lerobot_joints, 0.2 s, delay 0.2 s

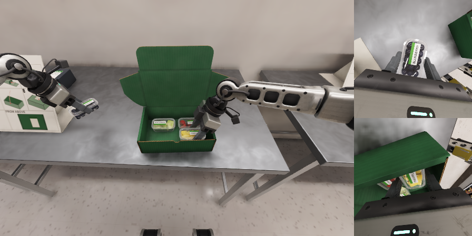R joints 75 37 -94 95 -82 62 143, 424 -65 50, -12 42 -90, -99 -2 12, 58. L joints 80 71 -87 91 -82 62 -23, 501 355 120, 28 -29 -91, -65 -76 4, 58. Torso joints 429. Base. Head 0 48. Camera 119 0 480, 67 0 -74, 0 -100 0
{"right_j1.pos": 75.4, "right_j2.pos": 37.1, "right_j3.pos": -93.6, "right_j4.pos": 95.4, "right_j5.pos": -82.1, "right_j6.pos": 62.0, "right_j7.pos": 143.2, "right_grip.pos": 52, "left_j1.pos": 80.2, "left_j2.pos": 70.6, "left_j3.pos": -87.0, "left_j4.pos": 91.0, "left_j5.pos": -82.3, "left_j6.pos": 62.4, "left_j7.pos": -23.1, "left_grip.pos": 53, "t1.pos": 428.6, "forward.pos": 0.0, "left.pos": 0.0, "turn_left.pos": 0.0, "pan.pos": -0.1, "tilt.pos": 48.1}

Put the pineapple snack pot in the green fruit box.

{"right_j1.pos": 73.5, "right_j2.pos": 36.4, "right_j3.pos": -94.4, "right_j4.pos": 94.0, "right_j5.pos": -83.4, "right_j6.pos": 60.3, "right_j7.pos": 142.2, "right_grip.pos": 50, "left_j1.pos": 80.2, "left_j2.pos": 70.6, "left_j3.pos": -87.0, "left_j4.pos": 91.0, "left_j5.pos": -82.3, "left_j6.pos": 62.4, "left_j7.pos": -23.2, "left_grip.pos": 50, "t1.pos": 428.6, "forward.pos": 0.0, "left.pos": 0.0, "turn_left.pos": 0.0, "pan.pos": -0.1, "tilt.pos": 48.1}
